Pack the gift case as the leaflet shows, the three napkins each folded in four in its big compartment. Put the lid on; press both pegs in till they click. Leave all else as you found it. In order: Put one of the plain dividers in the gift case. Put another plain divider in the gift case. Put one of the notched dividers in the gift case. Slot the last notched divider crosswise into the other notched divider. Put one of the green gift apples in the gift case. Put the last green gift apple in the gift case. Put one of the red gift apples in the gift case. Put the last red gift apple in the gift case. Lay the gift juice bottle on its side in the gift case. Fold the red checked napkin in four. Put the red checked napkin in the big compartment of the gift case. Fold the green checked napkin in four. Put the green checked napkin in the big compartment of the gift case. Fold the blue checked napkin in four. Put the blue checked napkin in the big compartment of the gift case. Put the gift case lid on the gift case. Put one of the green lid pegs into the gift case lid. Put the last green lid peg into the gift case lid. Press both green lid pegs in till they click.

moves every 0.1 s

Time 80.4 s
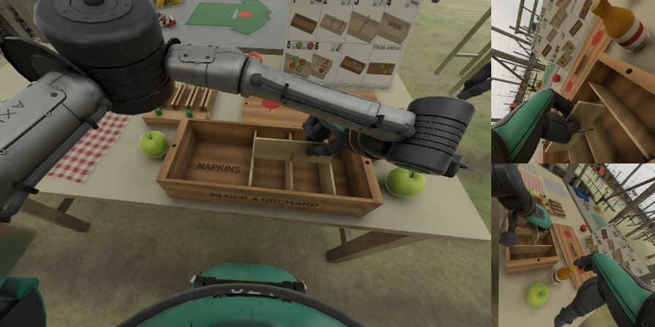C556 R605553306500600500437500578096t515488623i521606624m504606625r487607622l472604602e631523208 L539585314460591512483505402000t515461623i524448625m506448625r490457556l478458551e472529301 E503549

L500504500
L500504500
L500504500e501509500
L500504500e499513501
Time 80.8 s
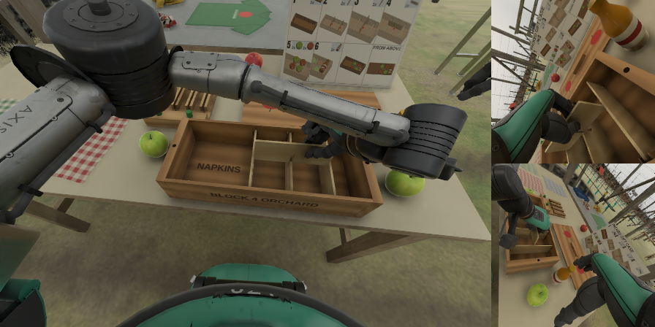C556 R605553306500600500437500578096t515488623i521606624m504606625r487607622l472604602e631523208 L539586314460591512483505402000t515461623i524448625m506448625r490457556l478458551e472531301 E503549

L499504500e499511501
L499505500
L500505499
L500505499
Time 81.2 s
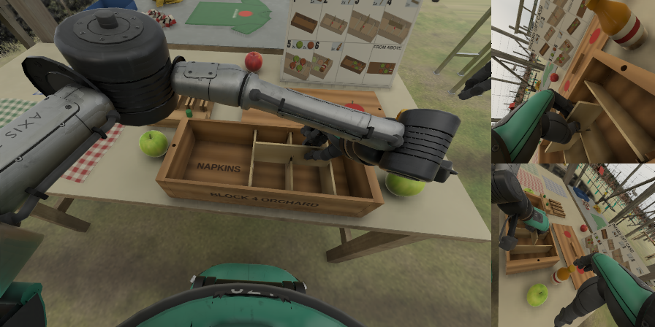C556 R605553305500600500437500578096t515488623i521606624m504606625r487607622l472604602e631523208 L539588314460591512483505402000t515461623i524448625m506448625r490457556l478458551e471533301 E503549

L500505500
L500505500e499508500
L500505500e499511500
L500506500e498512500
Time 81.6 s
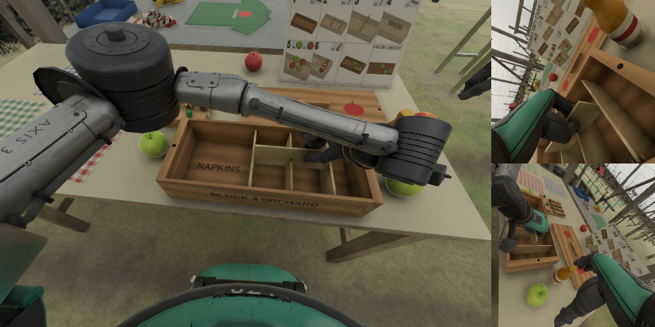C556 R605553306500600500437500578096t515488623i521606624m504606625r487607622l472604602e631523208 L539591314460591512483505402000t515461623i524448625m506448625r490457556l478458551e471536301 E503549

L500506500e500510499
L500506499
L500505499
L499506499
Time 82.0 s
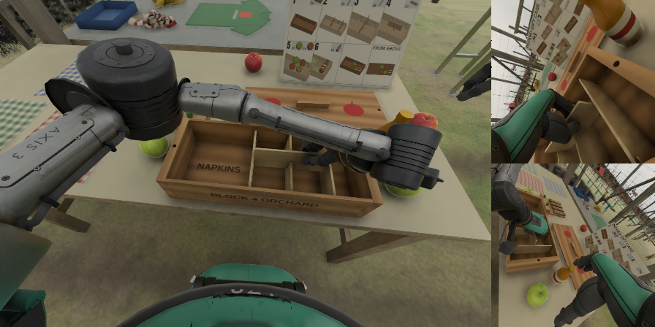C556 R605553306500600500437500578096t515488623i521606624m504606625r487607622l472604602e631523208 L539593314460591512483505402000t515461623i524448625m506448625r490457556l478458551e471540301 E503549

L500506500
L500506500e500507500
L500505500t507452466e500510499
L500505500e499512499
